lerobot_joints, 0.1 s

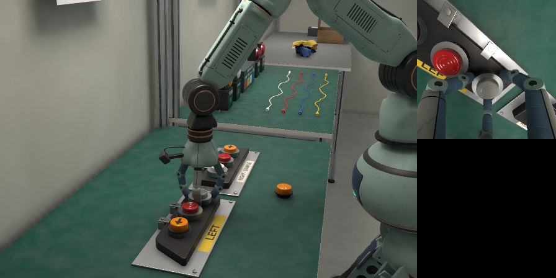R joints -27 42 98 -5 34 112, 450 240 844, 0 0 -100, 16 -99 0, 55, tips 0 -34 146, 33 16 147, -31 20 146. Torso joints 291. Base. Camera 160 1222 1368, 25 -91 -34, -96 -27 1
{"j1.pos": -27.0, "j2.pos": 41.8, "j3.pos": 98.0, "j4.pos": -5.5, "j5.pos": 34.4, "j6.pos": 112.2, "grip.pos": 39, "thumb_x.pos": 0.0, "thumb_y.pos": -33.6, "thumb_z.pos": 145.9, "index_x.pos": 32.9, "index_y.pos": 15.8, "index_z.pos": 146.8, "middle_x.pos": -30.8, "middle_y.pos": 20.5, "middle_z.pos": 146.3, "t1.pos": 291.2, "forward.pos": 0.0, "left.pos": 0.0, "turn_left.pos": 0.0}

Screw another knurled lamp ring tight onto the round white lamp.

{"j1.pos": -27.0, "j2.pos": 41.4, "j3.pos": 98.0, "j4.pos": -5.3, "j5.pos": 34.8, "j6.pos": 112.3, "grip.pos": 50, "thumb_x.pos": 0.0, "thumb_y.pos": -45.6, "thumb_z.pos": 145.9, "index_x.pos": 40.9, "index_y.pos": 22.8, "index_z.pos": 146.8, "middle_x.pos": -41.8, "middle_y.pos": 24.5, "middle_z.pos": 146.3, "t1.pos": 291.2, "forward.pos": 0.0, "left.pos": 0.0, "turn_left.pos": 0.0}
